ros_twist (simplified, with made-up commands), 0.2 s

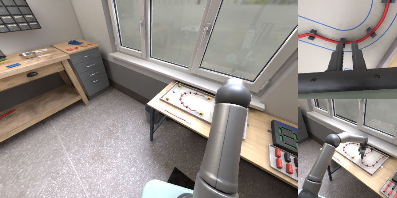R 639 -204 51, 0 0 -100, -100 -2 0, 15. Base. Camera 14 170 658, 72 17 -67, 23 -97 0

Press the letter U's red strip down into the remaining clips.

twist: {linear: {x: -0.102, y: -0.036, z: 0.004}, angular: {x: -0.01, y: -0.01, z: 1.54}}
gripper: {position: 0.015}
cmd_vel: {linear: {x: 0.000, y: 0.000}, angular: {z: 0.00}}
